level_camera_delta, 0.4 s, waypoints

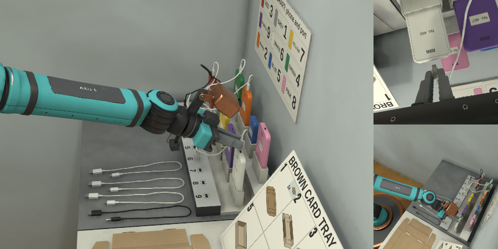R 152 780 1086, 89 44 12, -14 0 99, 11. Base. Camera 976, 2 56 83, 100 -3 0

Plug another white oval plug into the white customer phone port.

R500511500500500500489 B500500500
